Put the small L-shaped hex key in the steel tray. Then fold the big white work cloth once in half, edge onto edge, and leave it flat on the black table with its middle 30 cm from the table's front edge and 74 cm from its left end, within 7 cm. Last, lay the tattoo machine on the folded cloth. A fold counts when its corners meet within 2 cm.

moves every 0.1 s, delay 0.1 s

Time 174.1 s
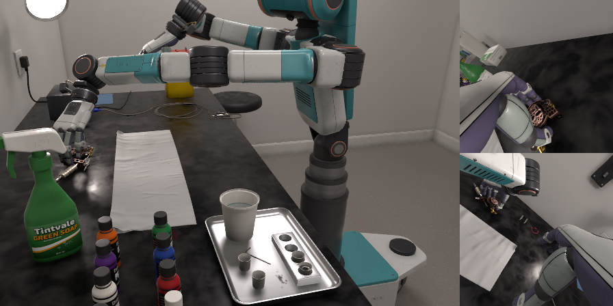C522 R444564556495600499403495477093t515490622i521604619m503605623r487605619l471601599e472535644 L398600490500600498528502596044t515486622i521428623m504427623r488412619l472426607e487546499

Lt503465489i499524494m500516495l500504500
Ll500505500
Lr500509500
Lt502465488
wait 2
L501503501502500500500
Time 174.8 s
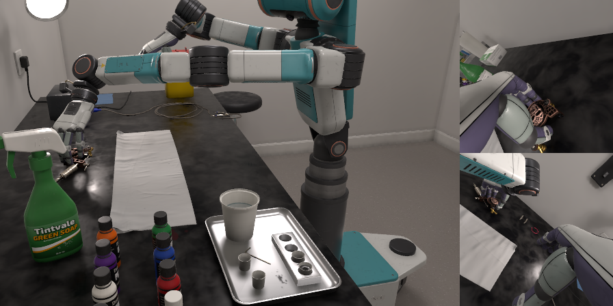C522 R444564556495600499403495477093t515490622i521604619m503605623r487605619l471601599e472535644 L398600490500600498529502596042t516485622i521428623m504428623r488412619l473433608e487546499

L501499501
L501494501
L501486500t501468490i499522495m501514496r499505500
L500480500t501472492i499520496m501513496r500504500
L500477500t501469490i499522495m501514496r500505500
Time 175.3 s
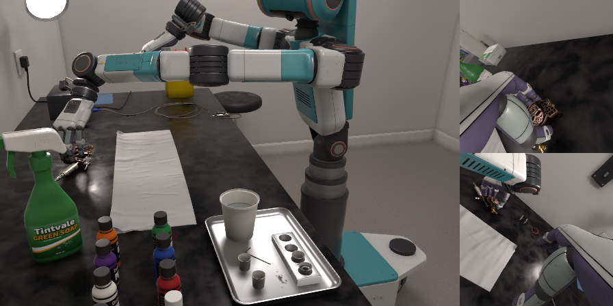C522 R443565556495600499403495477093t515490622i521604619m503605623r487605619l471601599e472535644 L398598491500600500529500596042t516485622i521428623m503427623r488420619l473433608e487545498

L501481500t502467489i500520495m501516495r500505500
R501500500 L501488500r500505500
L500494500m501516494
Lt501467489
hold
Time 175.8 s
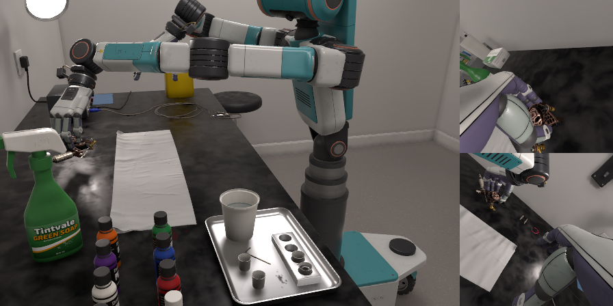C522 R443565556495600499403495477093t515490622i521604619m503605623r487605619l471601599e472535644 L398591491500600500529500596037t516483622i521432623m504429624r488425619l473434608e487541498

hold
hold
hold
L502498498
L502498497
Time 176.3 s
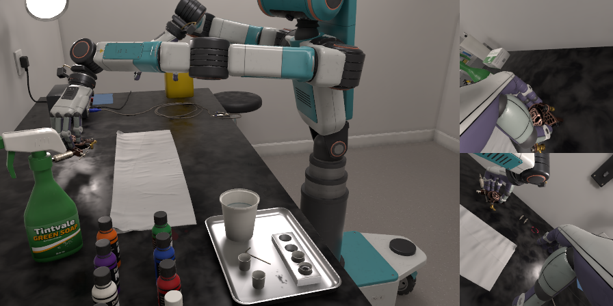C522 R443565556495600499403495477093t515490622i521604619m503605623r487605619l471601599e472535644 L398591491500600500529500596037t516483622i521432623m504429624r488425619l473434608e487541498

hold
L500498501
L500498502
hold
L503498500
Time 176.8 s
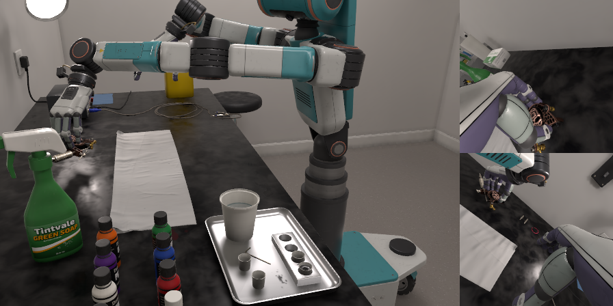C522 R443565556495600499403495477093t515490622i521604619m503605623r487605619l471601599e472535644 L398590490500600500529500596037t516483622i521432623m504429624r488425619l473434608e487541498

L506498500
L512496499500499500500
L520495499500497500500e509488473
L529495499500496500500e512485467
L536494499500496499500e516485464
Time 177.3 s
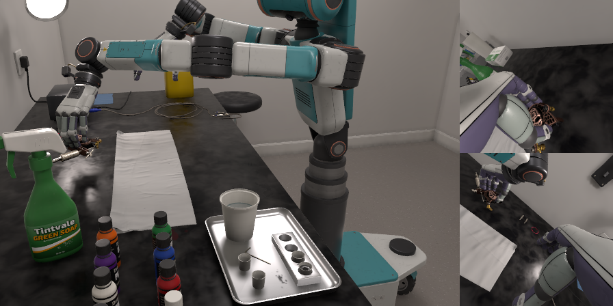C522 R443565556495600499403495477093t515490622i521604619m503605623r487605619l471601599e472535644 L403590490499600500527500596037t516483622i521432623m504429624r488425619l473434608e490538489

L540495499500496499500
L542496499500495499500
L542498499500495499500
L542501499500496499500
L540504499500497499500e517492477
